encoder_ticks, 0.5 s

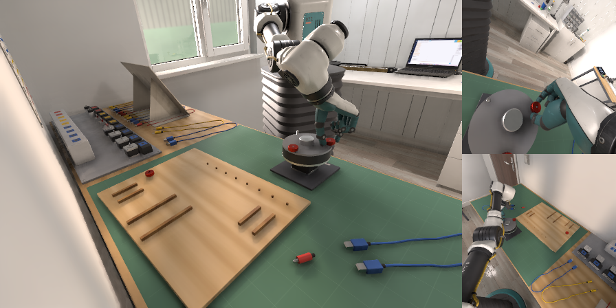R joints 67 8 41 42 -112 -91, 605 -211 106, 0 0 -100, -14 99 0, 14, tips 15 26 125, 15 67 126, 7 44 74, -10 41 66, -21 39 59. Torso joints 353. Base. Camera 1103 -545 387, -87 13 -48, 19 98 -9
2812,2137,2514,2526,778,1012,14,15,26,125,15,67,126,7,44,74,-10,41,66,-21,39,59,353,0,0,2048

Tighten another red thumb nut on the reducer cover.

2644,2159,2836,2548,851,1362,0,17,46,119,18,46,120,7,44,72,-10,41,63,-21,39,57,353,0,0,2048
